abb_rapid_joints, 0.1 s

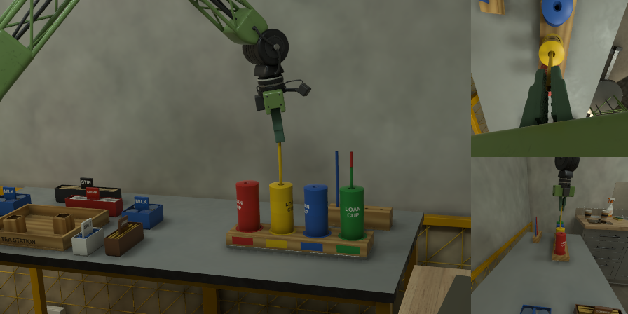R joints -3 39 96 -4 39 28, 913 34 268, 11 -4 -99, -38 -93 0, 7. Torso joints 727. Base. Camera 192 -1573 675, 34 91 -24, 93 -36 -5
MoveAbsJ [-3.0,38.6,95.9,-4.4,39.5,28.3], vmax, fine, tool0;
g_MoveTo 7.0;
Set_torso [727.0];
Set_base [0.0,0.0,0.0];

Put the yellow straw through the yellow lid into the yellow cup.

MoveAbsJ [-3.1,41.0,97.6,-4.9,35.3,28.9], vmax, fine, tool0;
g_MoveTo 7.3;
